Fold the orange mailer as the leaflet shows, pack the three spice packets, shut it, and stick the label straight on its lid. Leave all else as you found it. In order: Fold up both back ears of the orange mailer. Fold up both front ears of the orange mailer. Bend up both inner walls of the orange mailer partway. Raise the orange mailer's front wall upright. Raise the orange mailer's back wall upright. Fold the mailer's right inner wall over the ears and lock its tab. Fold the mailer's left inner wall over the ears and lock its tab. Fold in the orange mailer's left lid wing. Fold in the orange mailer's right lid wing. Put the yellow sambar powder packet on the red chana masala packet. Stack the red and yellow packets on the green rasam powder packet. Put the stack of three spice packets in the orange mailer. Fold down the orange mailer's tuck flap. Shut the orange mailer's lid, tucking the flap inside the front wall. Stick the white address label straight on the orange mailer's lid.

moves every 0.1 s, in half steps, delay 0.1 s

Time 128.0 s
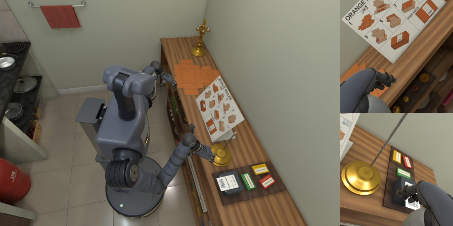C553 R562751359500600500600500491096t515488623i521606624m504606625r487607622l472604602e501759317 L513766508500600500400500509096t515512623i521394624m504394625r487393622l472396602e435744463

hold
R499488476501490497500e514496464 L513492476500504500500
R499470438500476496500e525492417 L531478441499510498500
R501458411502468495500e530480381 L546466416499514498500
R501456402503466496500e523470369 L549464408499516498500
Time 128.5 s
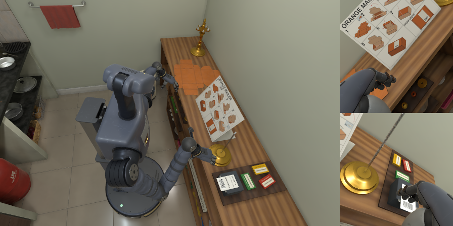C553 R563746348503600500600497506096t515488623i521606624m504606625r487607622l472604602e505757302 L519762498501600500401501515096t515512623i521394624m504394625r487393622l472396602e436745463

R499456405503464496500e509472385 L550466410498518496500
R499456410502464495500e495476402 L550468414498518496500
R500456411502464495500e488464388 L549468417498516496500
R499456410502464495500e480442366 L548466415498516496500
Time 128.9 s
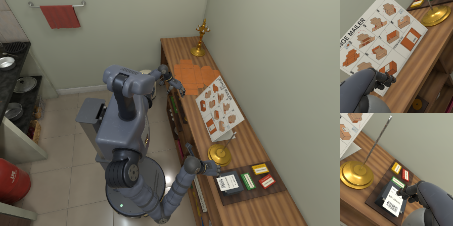C553 R563736328506600503595493532096t515488623i521606624m504606625r487607622l472604602e505750277 L529755479503600499404503527096t515512623i521394624m504394625r487393622l472396602e441746466

R499456405502464495500e468430364 L548466410497516499500
R500456407503464496500e461442397 L550466410497516499500
R499466434503474496500e472466442 L549468412498516496500
R499486474 L549468417498516496500
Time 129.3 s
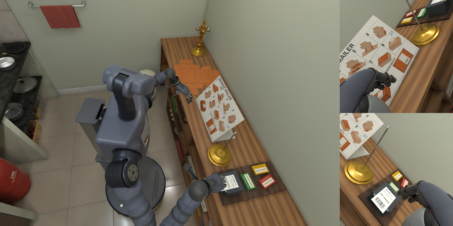C553 R563727309509599506584489553096t515488623i521606624m504606625r487607622l472604602e498739255 L540748459504600498408504539096t515512623i521394624m504394625r487393622l472396602e452746473

L549468417496516497500
R501500502 L550466414498516496500
L551466411498516496500
L548466410498516496500
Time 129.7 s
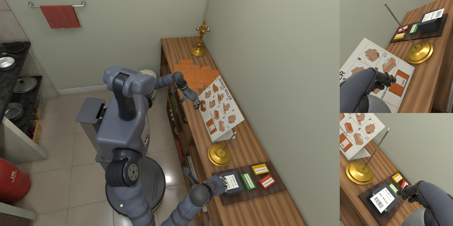C553 R563727309509599506583489554096t515488623i521606624m504606625r487607622l472604602e498739255 L550741441505600497413506550096t515512623i521394624m504394625r487393622l472396602e470741482

L549466412496516497500e603472519
L550466414496516497500e610476507
L551466413496516497500e614480492
L551466411498516496500e616488473
